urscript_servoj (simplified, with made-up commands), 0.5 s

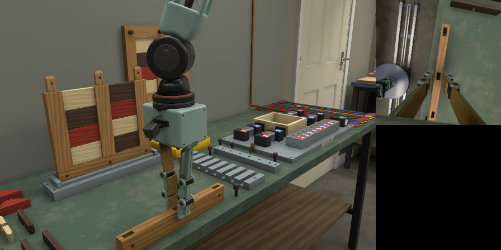R joints -35 40 118 0 22 123, 581 385 32, 0 0 -100, 100 4 0, 23. Torso joints 135. Base. Camera 87 803 412, 71 -65 -28, -69 -73 -3
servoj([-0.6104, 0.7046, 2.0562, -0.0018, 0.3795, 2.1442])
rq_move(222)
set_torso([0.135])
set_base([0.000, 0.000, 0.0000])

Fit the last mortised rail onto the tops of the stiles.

servoj([-0.6046, 0.6198, 2.0274, -0.0011, 0.4930, 2.1377])
rq_move(235)
set_base([0.000, 0.000, 0.0001])
